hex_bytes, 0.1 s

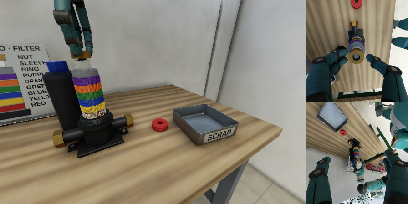R 204 -167 210, -57 82 4, -22 -11 -97, 126, tips 0 -75 146, 12 74 147, -12 74 147. L -160 -4 279, 0 100 0, 28 0 -96, 45, tips 0 31 145, 12 -30 146, -12 -31 146. Base. Head -12 24. Camera 253, 0 41 91, 100 0 0

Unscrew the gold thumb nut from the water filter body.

8008008008008008000008008008008008008008008008008008008007F480BA67A828007E080080081A801800818800800800800800800
